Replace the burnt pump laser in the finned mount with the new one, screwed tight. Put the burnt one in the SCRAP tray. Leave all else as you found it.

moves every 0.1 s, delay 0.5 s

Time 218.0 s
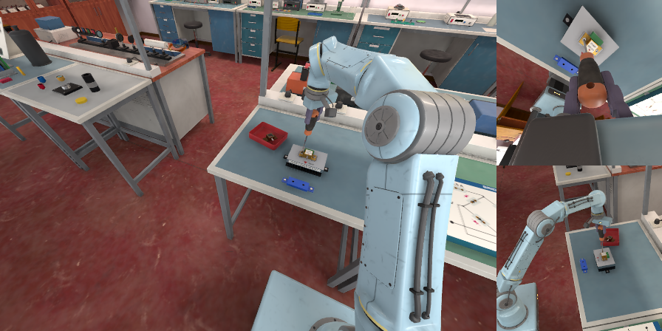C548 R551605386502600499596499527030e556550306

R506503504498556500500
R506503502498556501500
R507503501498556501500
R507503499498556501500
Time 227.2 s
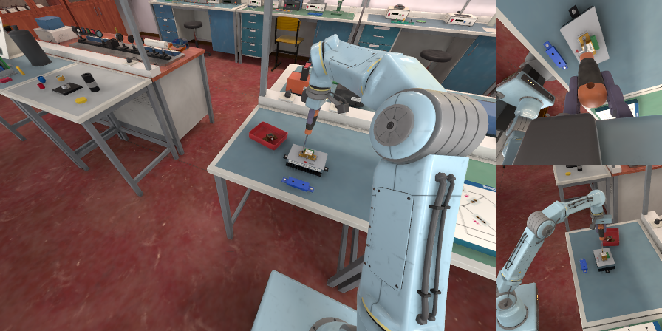C549 R553604384503600501538498593030e562547302

hold
R500500500500500500500
hold
R500502500
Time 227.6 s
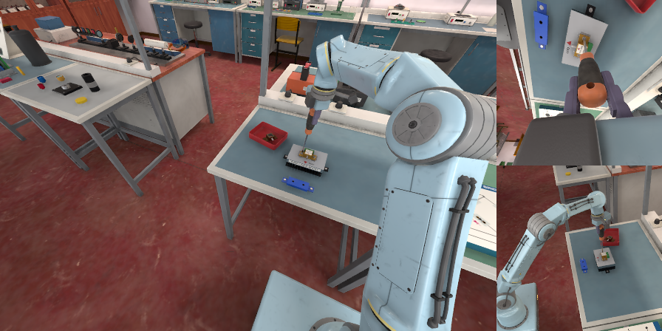C549 R555604384502600502475499597030e567547302

R500506500
R498507500500515500500
R495503499500536500500
R494502500499548500500
R493502501499552500500
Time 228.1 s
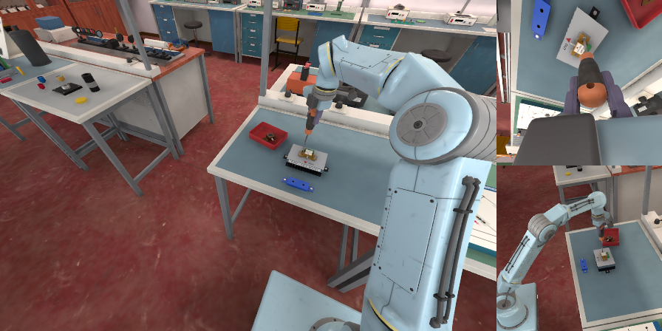C548 R556604384502600502469499595030e567548302

R494502502499552500500
R494502503499555500500
R495502505499555500500
R496502505499555500500
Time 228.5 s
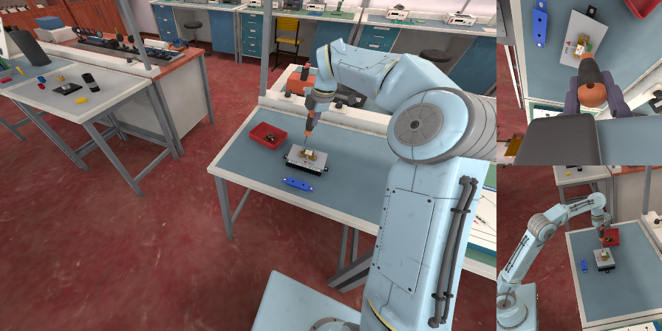C548 R554605384503600502503498600030e564547302

R497503506499555500500
R499503506498555500500
R500503507498555500500
R502503506498557501500
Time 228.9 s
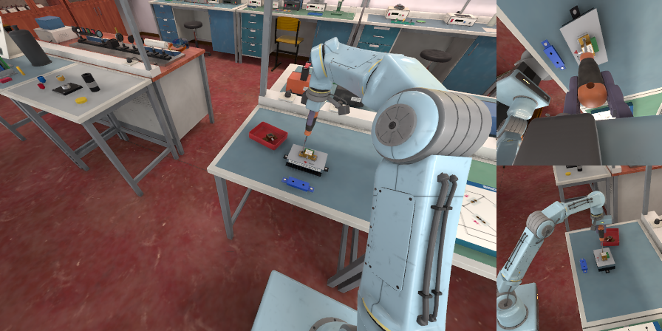C548 R551605385502600500580498559030e558548304

R503503506498556501500
R500500500500495500500
R498500497
hold
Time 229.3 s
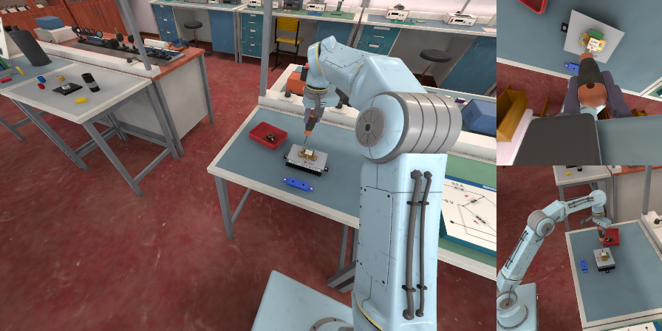C549 R551605388501600499600499492030e554551307

hold
R500500500500498499500
hold
R500497500
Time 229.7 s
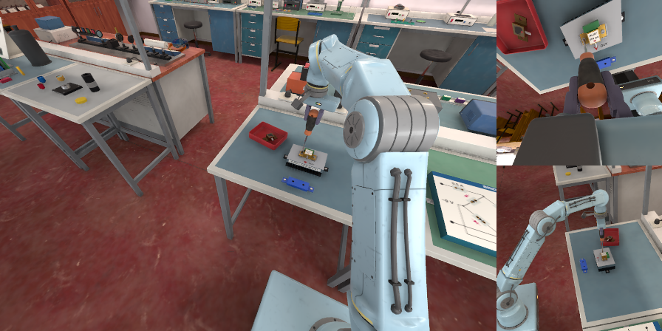C548 R551605389500600499593499464030e553552308

R500493500
R499486497502497499500
R500480493505497498500
R506487495506498498500
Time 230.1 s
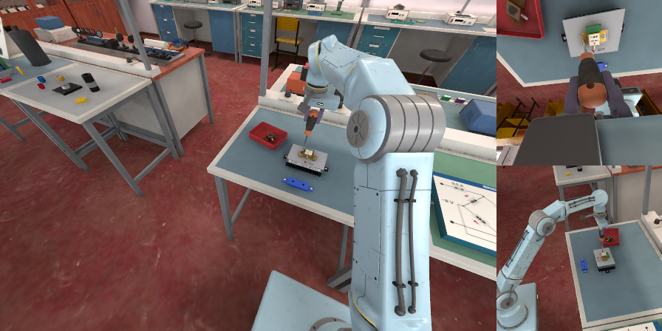C548 R551605389501600499594499466030e553551308

R517494501506499498500
R532498506506499498500
R544501508508499498500
R552504510509499498500
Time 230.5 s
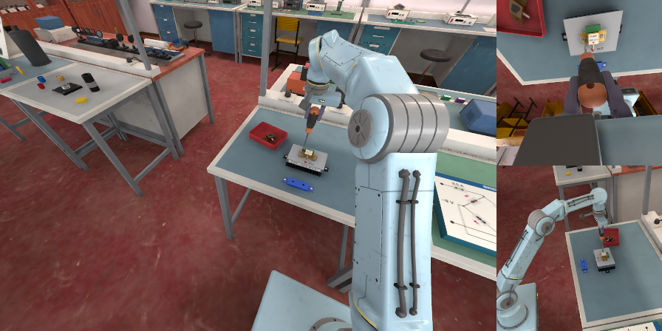C548 R551600388502600502595499469030e553549305

R554504511510498497500
R554504512510498497500
R555505511510498497500
R555505511510498497500
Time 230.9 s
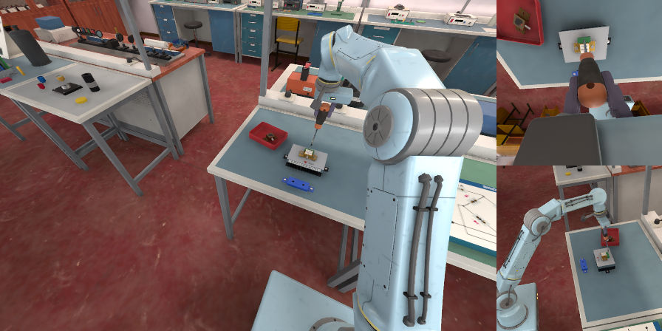C548 R566599390505599514596499471030e558546301

R556506511510498497500
R552506510509498498500
R547506510508498498500
R537507508508498498500
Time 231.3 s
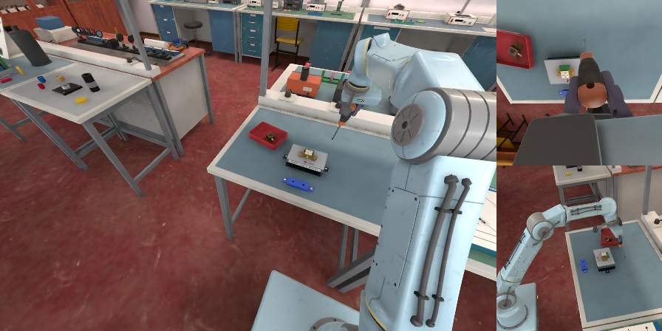C548 R587601394508596527596499474030e568546300

R527510504507499499500
R515521499506499499500
R506533496506499499500
R501534494505499499500
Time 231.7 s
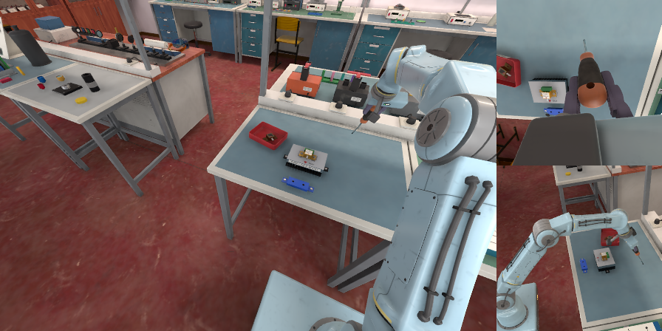C548 R610604399510591540597499477030e579550301

R500527494504499499500
R499520497
R499513499
R500507500
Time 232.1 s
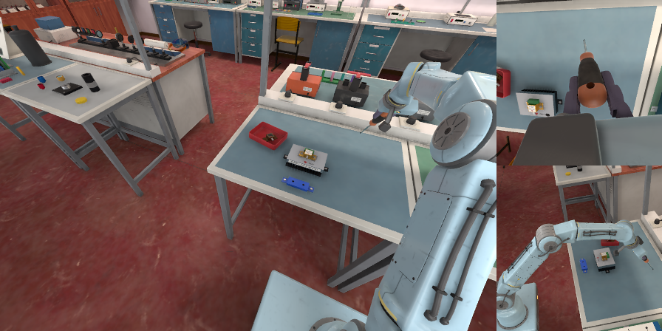C549 R618613399510587549598500479030e585551299

hold
hold
hold
R499501498
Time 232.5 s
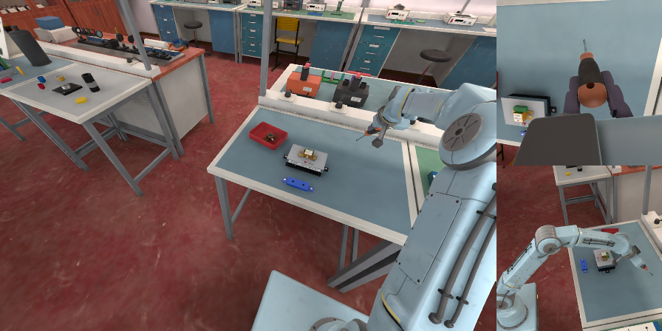C549 R618623398510585552598500480030e587551299

R497504495
R497507490499500500500
R497511486496500500500
R496519481489500502500
R495527478484500504500
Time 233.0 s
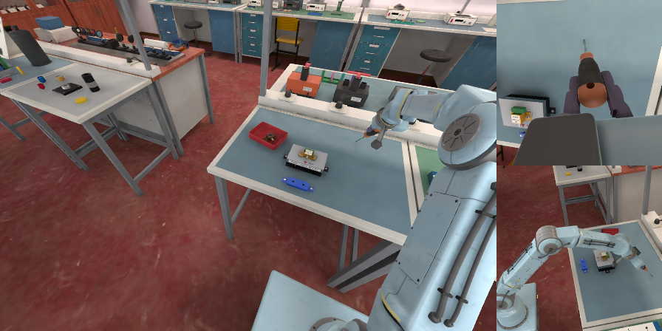C549 R617624397510585552598500480030e587551299

R495531478481500505500
R495533478481500505500
R496534480481500504500
R496533483481500504500
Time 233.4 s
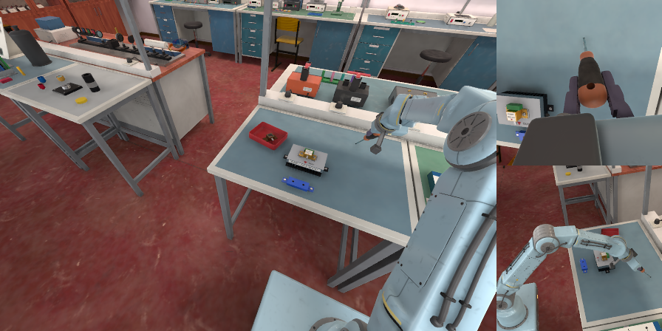C548 R616627392510587549598499480031e586549297

R497531487483500503500
R498529490485500503500
R498524493488500503500
R499520495490500502500
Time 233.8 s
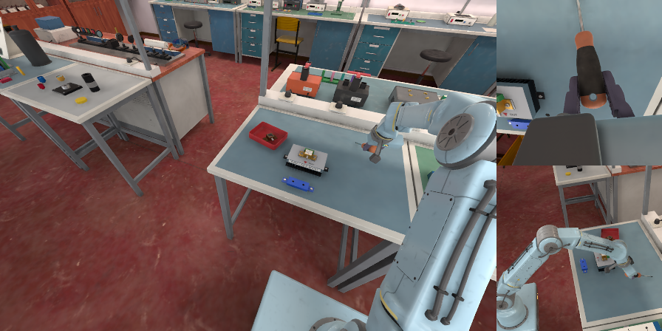C548 R614641382505597523598500480031e586553302

R499515497493500502500
R499511498
hold
hold
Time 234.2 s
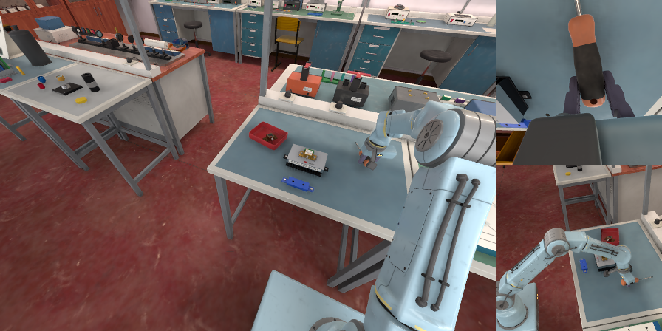C548 R613652378502600505598500480031e587560309

hold
R499502500498500500512
hold
hold
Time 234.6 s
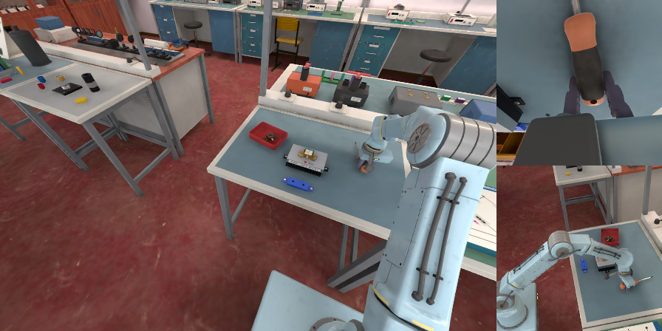C548 R613655378501600502598500480030e587563311

hold
hold
hold
R498495500
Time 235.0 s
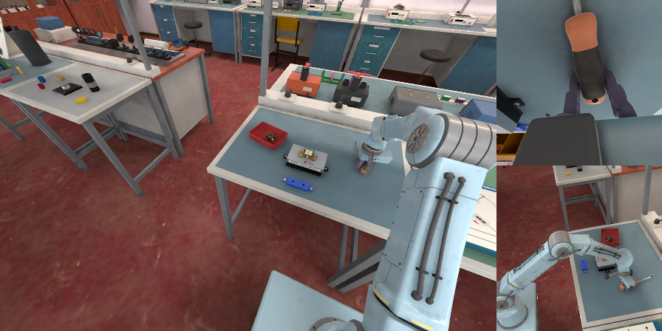C549 R613656378501600501598499480042e587564311

R496488501
R496475500
R499465500
R500457500
